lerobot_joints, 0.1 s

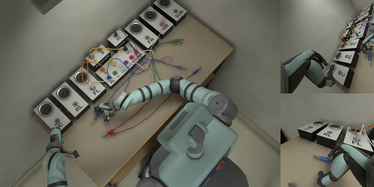R joints 64 19 -51 91 54 -73 104, 539 123 35, -15 61 -78, 99 5 -14, 34, tips 13 7 96, 13 69 94, 5 37 63. L joints 97 102 -81 113 111 -37 13, 557 315 231, 23 -12 -97, -84 47 -26, 12, tips 14 -22 90, 14 -57 91, 6 -37 62. Torso joints 160. Base. Camera 135 244 1421, 23 -24 -94, -73 -68 0
{"right_j1.pos": 64.1, "right_j2.pos": 18.5, "right_j3.pos": -51.3, "right_j4.pos": 90.6, "right_j5.pos": 54.0, "right_j6.pos": -72.6, "right_j7.pos": 104.3, "right_grip.pos": 42, "right_thumb_x.pos": 13.1, "right_thumb_y.pos": 6.7, "right_thumb_z.pos": 96.0, "right_index_x.pos": 12.7, "right_index_y.pos": 69.4, "right_index_z.pos": 94.0, "right_middle_x.pos": 4.8, "right_middle_y.pos": 37.0, "right_middle_z.pos": 62.9, "left_j1.pos": 96.9, "left_j2.pos": 102.3, "left_j3.pos": -81.5, "left_j4.pos": 112.7, "left_j5.pos": 111.0, "left_j6.pos": -36.8, "left_j7.pos": 13.0, "left_grip.pos": 15, "left_thumb_x.pos": 14.4, "left_thumb_y.pos": -21.9, "left_thumb_z.pos": 90.2, "left_index_x.pos": 14.3, "left_index_y.pos": -56.6, "left_index_z.pos": 91.3, "left_middle_x.pos": 5.5, "left_middle_y.pos": -36.9, "left_middle_z.pos": 61.8, "t1.pos": 159.9, "forward.pos": 0.0, "left.pos": 0.0, "turn_left.pos": 0.0}

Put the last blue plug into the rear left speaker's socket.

{"right_j1.pos": 63.5, "right_j2.pos": 20.1, "right_j3.pos": -50.7, "right_j4.pos": 91.9, "right_j5.pos": 50.0, "right_j6.pos": -69.8, "right_j7.pos": 102.5, "right_grip.pos": 27, "right_thumb_x.pos": 13.0, "right_thumb_y.pos": 15.9, "right_thumb_z.pos": 90.7, "right_index_x.pos": 13.7, "right_index_y.pos": 60.1, "right_index_z.pos": 91.8, "right_middle_x.pos": 4.8, "right_middle_y.pos": 36.9, "right_middle_z.pos": 63.6, "left_j1.pos": 96.9, "left_j2.pos": 102.3, "left_j3.pos": -81.5, "left_j4.pos": 112.7, "left_j5.pos": 111.0, "left_j6.pos": -36.8, "left_j7.pos": 13.0, "left_grip.pos": 15, "left_thumb_x.pos": 14.4, "left_thumb_y.pos": -21.4, "left_thumb_z.pos": 90.1, "left_index_x.pos": 14.2, "left_index_y.pos": -56.4, "left_index_z.pos": 91.3, "left_middle_x.pos": 5.5, "left_middle_y.pos": -36.5, "left_middle_z.pos": 61.6, "t1.pos": 159.9, "forward.pos": -0.1, "left.pos": 0.1, "turn_left.pos": 0.0}
